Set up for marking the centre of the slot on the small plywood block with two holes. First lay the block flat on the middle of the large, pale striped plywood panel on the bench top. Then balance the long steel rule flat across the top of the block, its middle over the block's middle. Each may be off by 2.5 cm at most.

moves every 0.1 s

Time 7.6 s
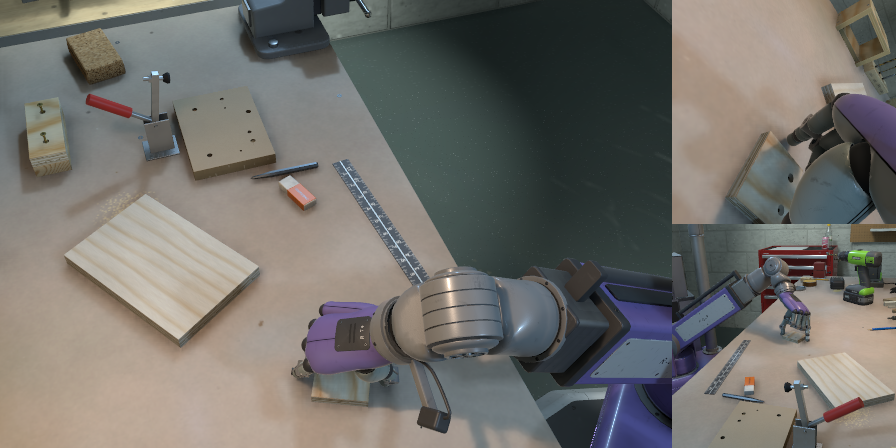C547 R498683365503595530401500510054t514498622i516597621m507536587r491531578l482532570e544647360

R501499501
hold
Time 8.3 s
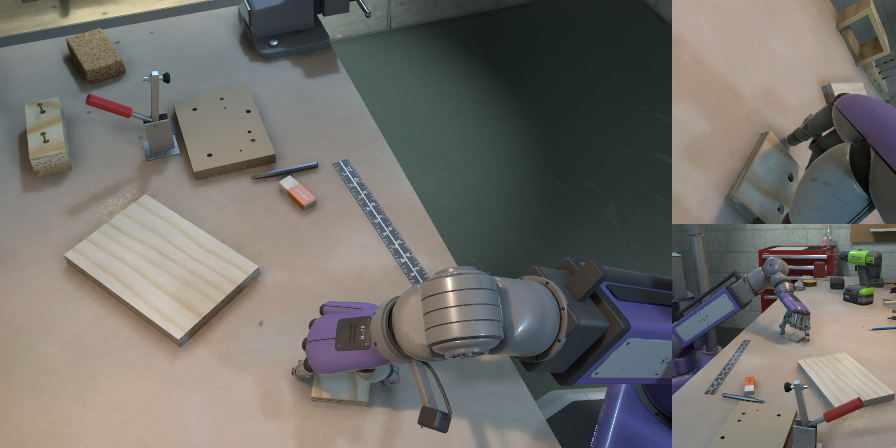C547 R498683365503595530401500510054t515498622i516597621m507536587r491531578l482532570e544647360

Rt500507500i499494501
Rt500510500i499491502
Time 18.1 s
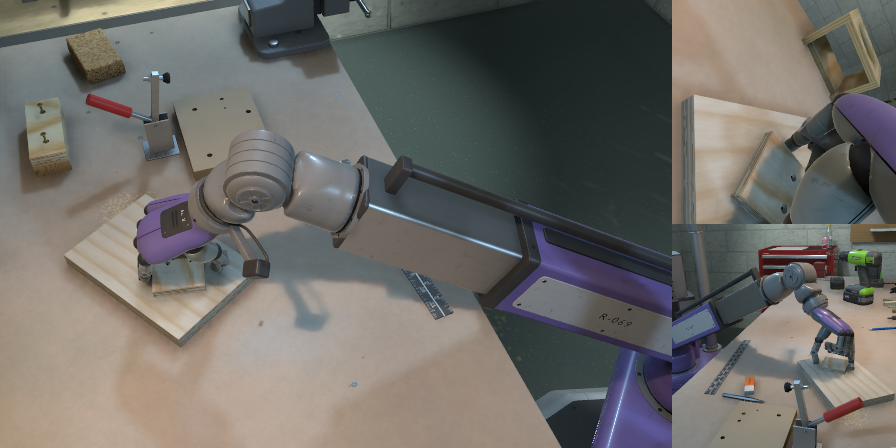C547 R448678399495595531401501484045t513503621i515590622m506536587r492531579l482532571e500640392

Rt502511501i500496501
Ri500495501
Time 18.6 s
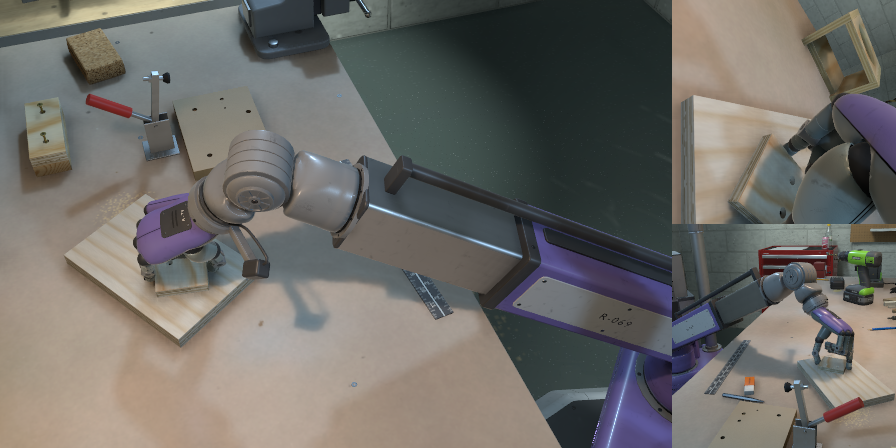C547 R448678399495595531401501484038t512506622i515583623m506536586r492531578l482532570e500640392

Rt503518498i501482499m501498496l502499496
R500501501m500498496r500499496l502499496
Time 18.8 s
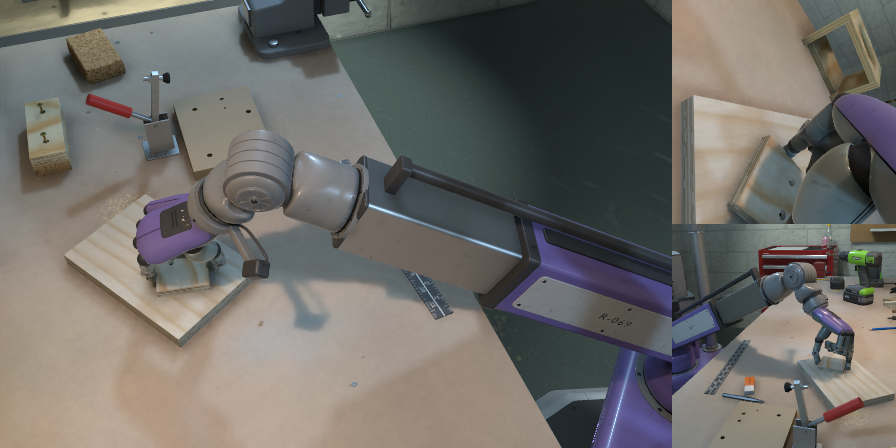C547 R448678399495595531401501484036t512507622i515580623m507535583r492530576l483531567e500640392

R500498501t504520498i501482498m500498496r500499496l502499496
R500495501m500498496r500499496l501499496
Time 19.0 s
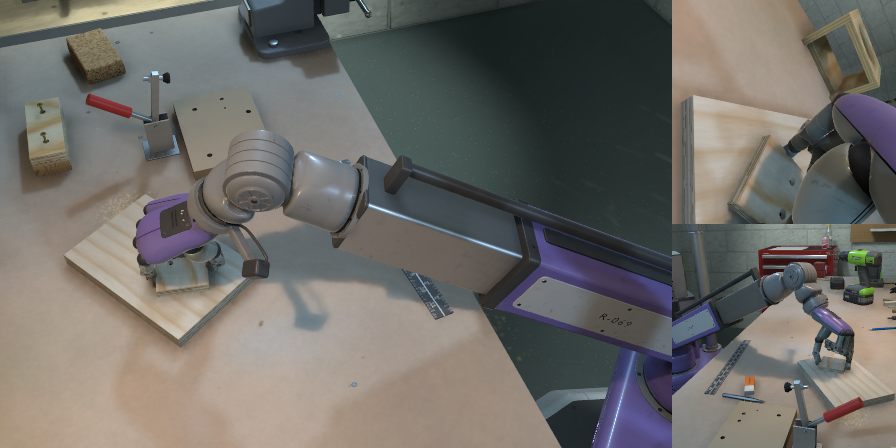C547 R448678399495595531401501484034t513508622i515581623m507534581r492530574l484531565e500640392

R500491501m500499496r500499496l501499496
R501489501t501518498m500499496r500499496l500500497
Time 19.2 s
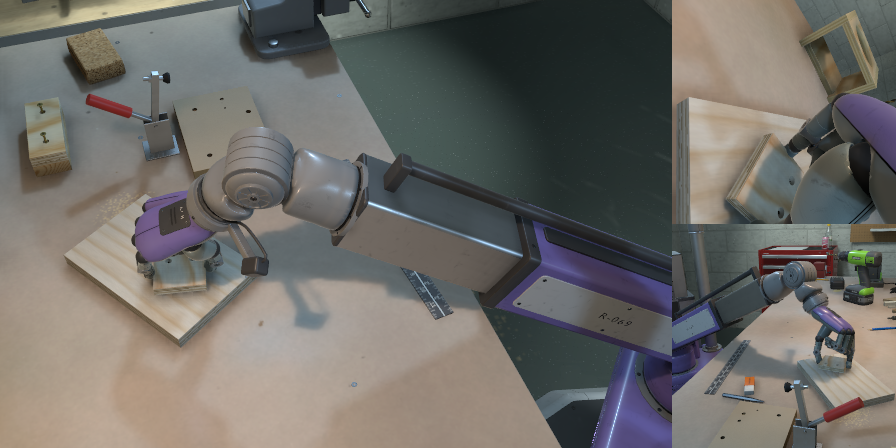C547 R448677399495595531401500484033t515508622i515581623m507532579r492529572l484530562e500639393

Rt500515498i502483499m500499496r500499496l500500497
Rt499513499i502486500m500499496r500499496
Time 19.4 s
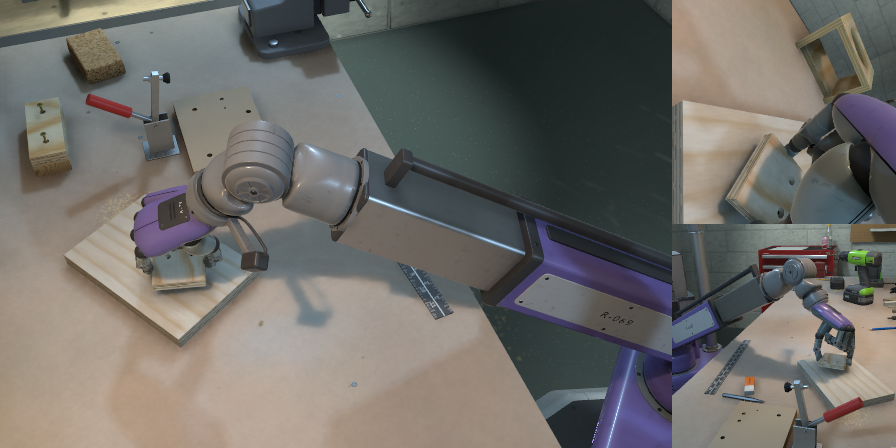C547 R448675400495595531401500484033t515508622i515581623m507532576r492529570l484530560e500638393

Rt498511499i501488500m500500496r500499496l500501498
R501498500t499510499i501488500r500500496
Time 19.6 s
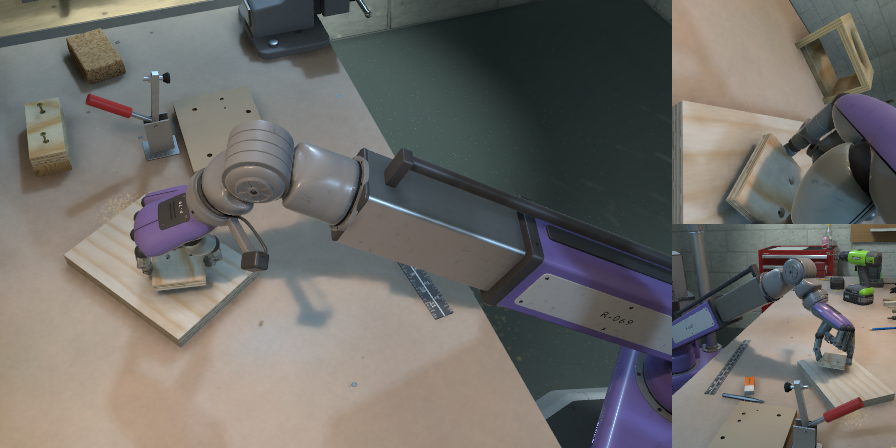C547 R448675400495595531401500484033t513508622i516582623m507532574r492528568l483530559e500638393

Rt500515498i501483499m500500498l500501499
Rt501518498i501480499m500501498r500500497
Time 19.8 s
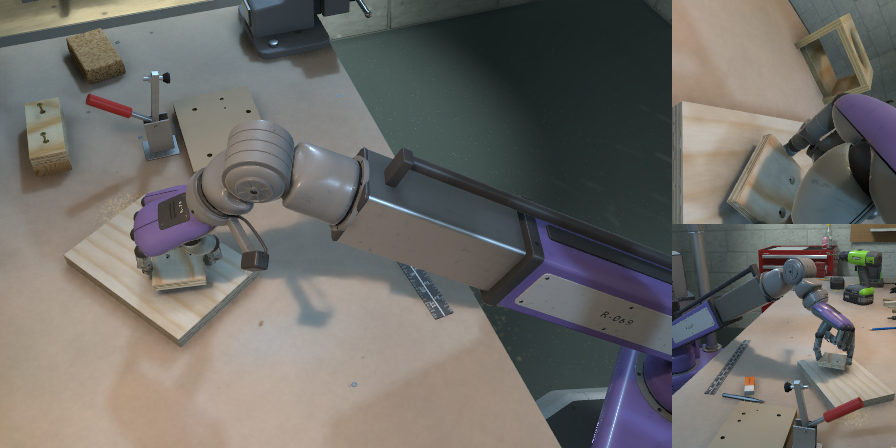C547 R448675399495595531401500484033t513508622i516582623m507532572r492528566l483531557e500638393

R500499501i501479498m500501498r500500497
R499499502l501500500
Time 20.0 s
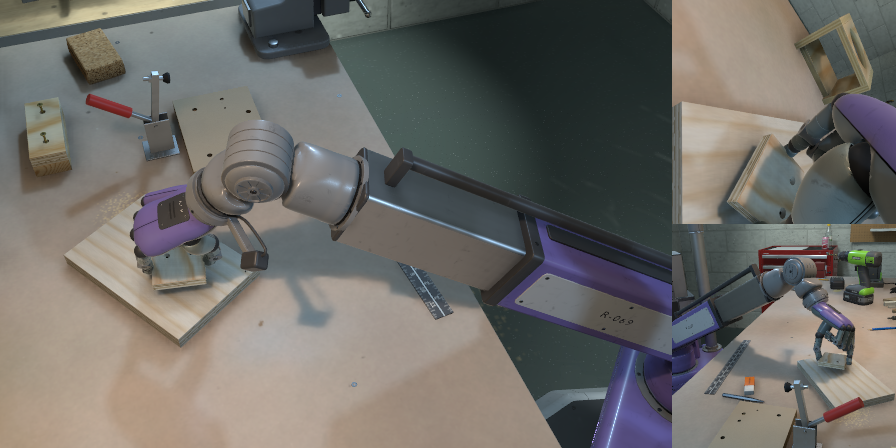C547 R448675400495595531401500484034t513508622i515581623m507533571r492528565l483531557e500638393

R497499504m500500499r500501498
R493500507
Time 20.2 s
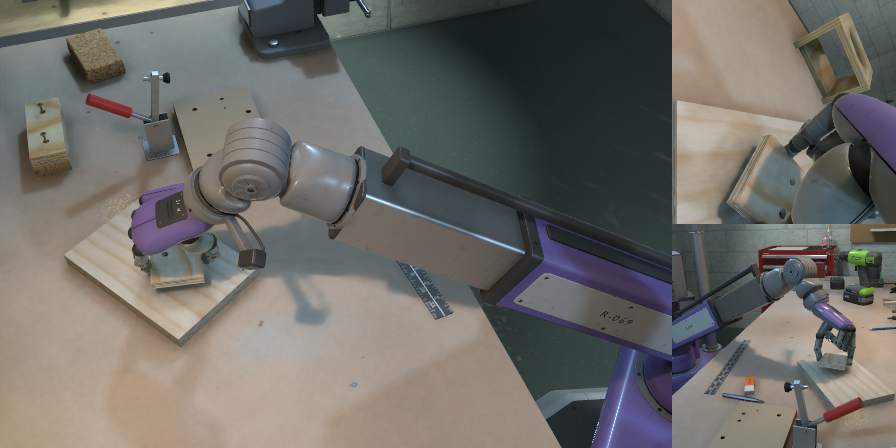C547 R447675400495595531401500484034t513508622i515581623m507533570r492528564l483531557e499638393

R490500510t501517498i502482499
R489501511t501515498i502484499
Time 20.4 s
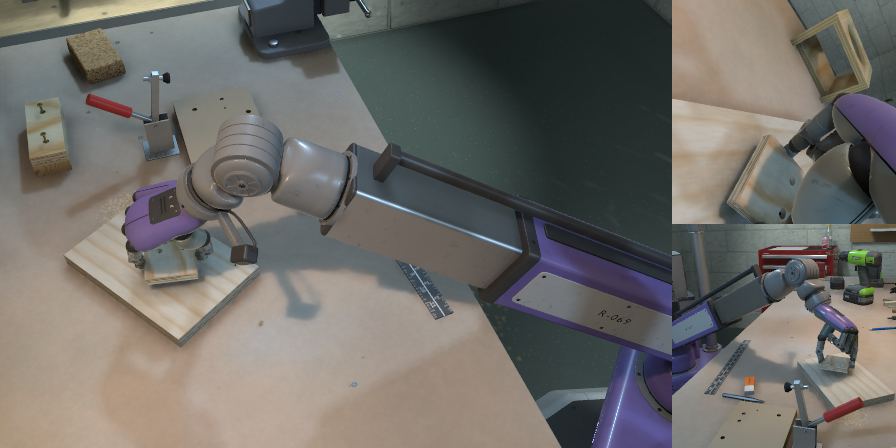C547 R445675402495595530401500484034t513508622i515581623m507533570r493529564l483531557e497638395

R489502511t501513498i502486499
R491503509
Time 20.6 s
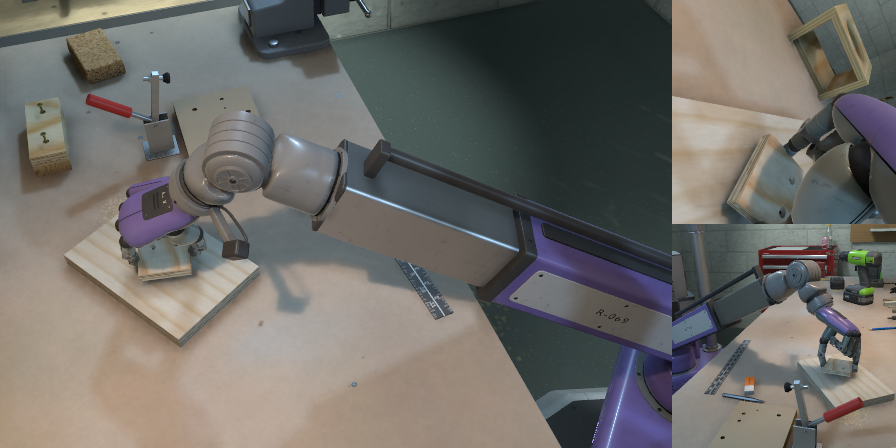C547 R442676404495595530401500484033t513509622i516582623m507533570r493529564l483531557e495638396

R494504506
R498504503t500511499i500486500
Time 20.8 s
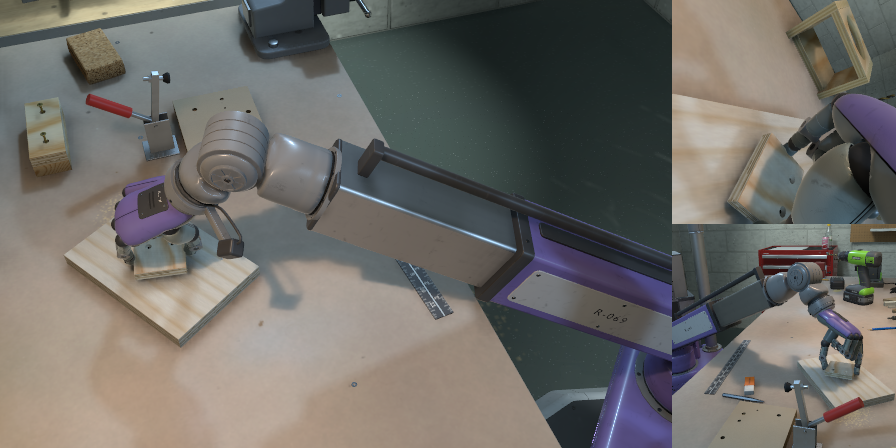C547 R441677405495595530401500484033t513509622i516582623m507533570r493529564l483531557e493639397

R500503501t500509499i500488500
Rt500507499i500489500
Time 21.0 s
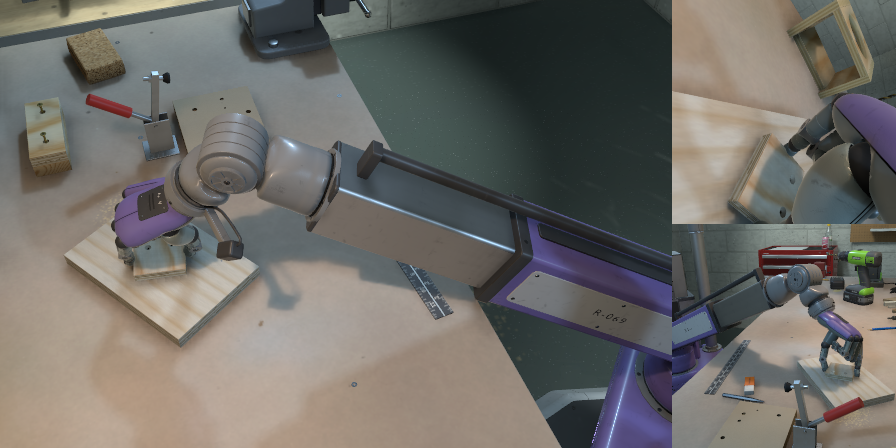C547 R441678405495595531401500484034t513509622i515582623m507533570r493529564l483531557e493640398

R501500500t501512499i501485500
Rt501517498i501479499
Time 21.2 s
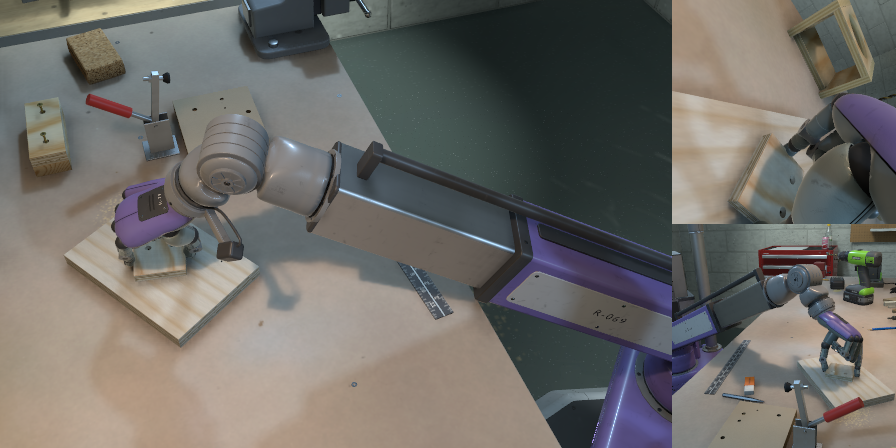C547 R441678405495595531401500484034t513509622i515582623m507533570r493529564l483531557e493640398

hold
Rt502519497i502478498
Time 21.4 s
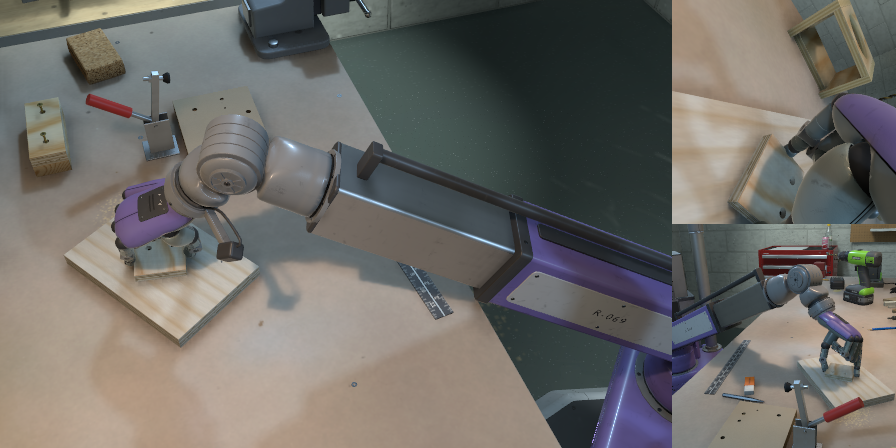C547 R441678405495595531401500484033t512509622i515582623m507532570r493529564l483531557e493640398

Rt501518498i502481499
Rt501510500i501492500m500500503r499500500
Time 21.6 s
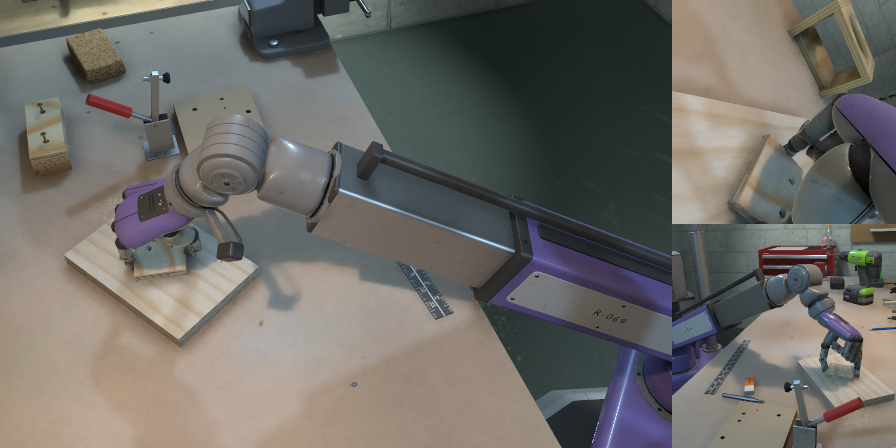C547 R441678405495595531401500484033t512508622i516581623m507532570r493529564l483531557e493640398

Rt502498501i500507499m500501508r499500503l500500502
Rt502487500i500517497m500502509r499501506l500500505
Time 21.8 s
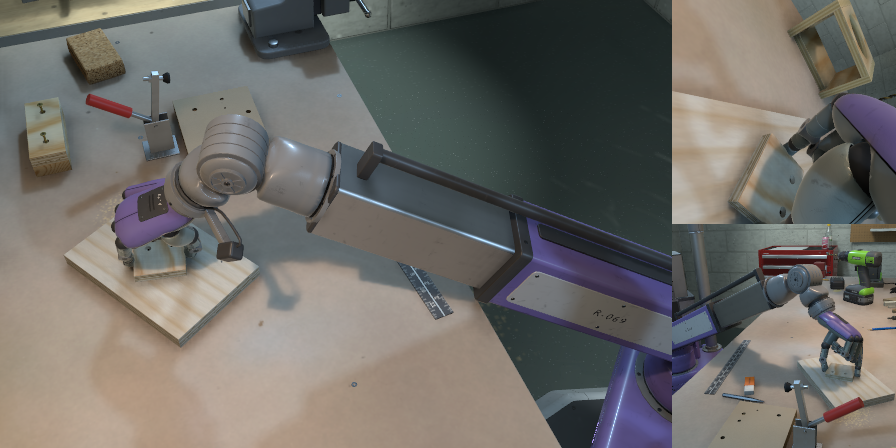C547 R441678405495595531401500484036t513508623i516585623m507533575r492529566l483531558e493640398

R501499501t502486500i500519496m500502509r499502511l500501508
Rt503488499i500515496m499503509l500501508
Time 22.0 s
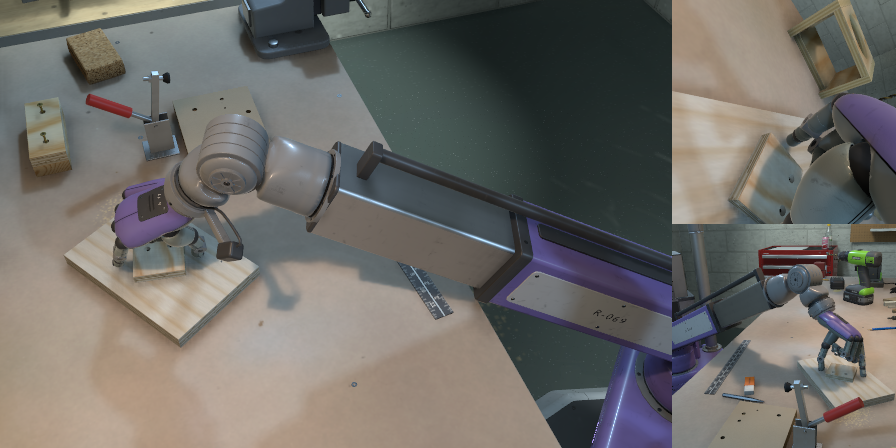C547 R441678405495595531401500484055t514497623i516599620m507534580r491530573l483531563e493640398

Rt501491499m499502507r500502506l499500505
Rm500502505r500501503l499501506
